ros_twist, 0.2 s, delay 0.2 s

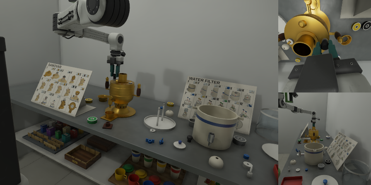R 769 264 246, 0 0 -100, -17 99 0, 26. Base. Camera -165 -381 469, 86 42 -28, 46 -88 9

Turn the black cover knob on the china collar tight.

twist: {linear: {x: 0.000, y: 0.000, z: 0.000}, angular: {x: 0.00, y: 0.00, z: 0.00}}
gripper: {position: 0.041}
cmd_vel: {linear: {x: 0.000, y: 0.000}, angular: {z: 0.00}}
